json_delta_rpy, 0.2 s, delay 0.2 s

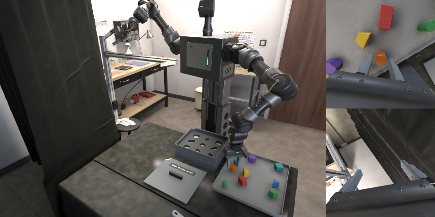R 528 -471 657, 60 -62 -50, 80 44 41, 110. L 366 461 43, 0 0 -100, 81 -59 0, 44. Base. Camera 1201 874 815, -58 -69 -43, -75 66 -4

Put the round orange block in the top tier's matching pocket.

{}
